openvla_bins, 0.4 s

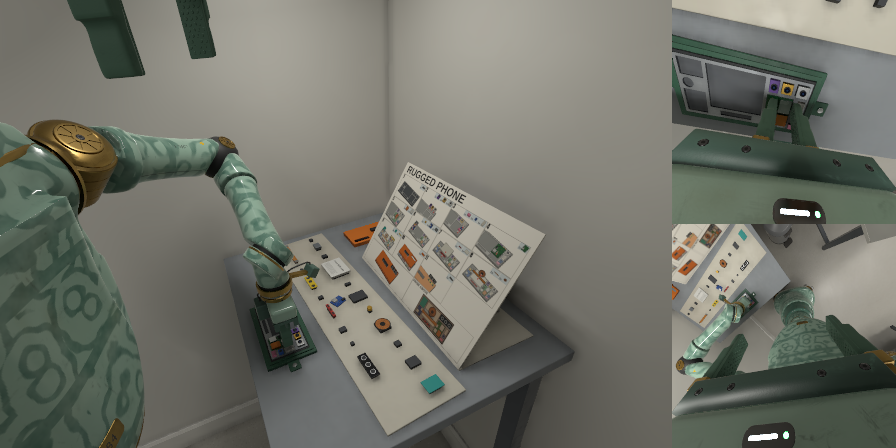R -119 -125 248, 8 86 50, -5 50 -86, 110. L -108 239 747, 8 86 50, 39 43 -81, 20. Base. Camera 603, -8 -86 -50

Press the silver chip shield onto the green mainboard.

128 128 128 128 128 128 255 128 126 127 128 128 128 46 128 128 128
